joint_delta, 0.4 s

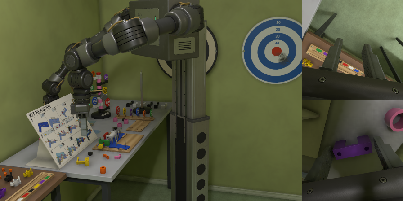R joints 56 36 -114 43 -39 9 30, 490 -490 27, 0 -1 -100, 98 -22 1, 71. L joints 84 23 -109 84 -69 -3 127, 551 199 261, 0 0 -100, 42 91 0, 35. Torso joints 932. Base. Camera 992 1447 716, -50 -83 -25, -85 52 -3

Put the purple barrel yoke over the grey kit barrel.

R500499500498500502499482 B500500500
